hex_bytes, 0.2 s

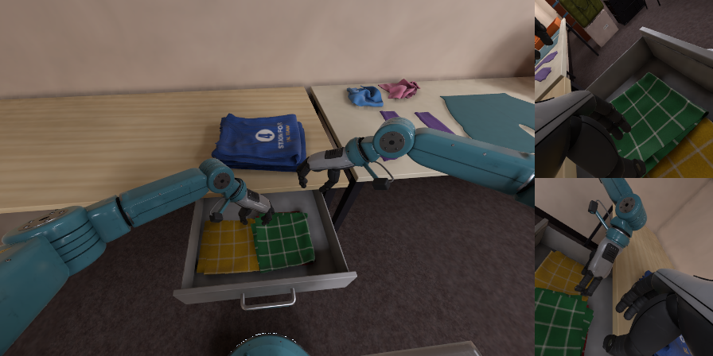R 125 427 349, -10 99 3, -94 -10 34, 34, tips 15 22 124, 21 71 125, 4 71 125. L -39 559 314, -12 99 -2, -98 -12 -14, 41, tips 15 -19 125, 21 -75 125, 4 -75 126. Base. Head -6 49. Camera 1331, 0 75 66, 100 0 0

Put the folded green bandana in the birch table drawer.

800800800800800800A5D80080080080080080080080080072773D93179F7FC84691C800800800800800800800800800800800800800800
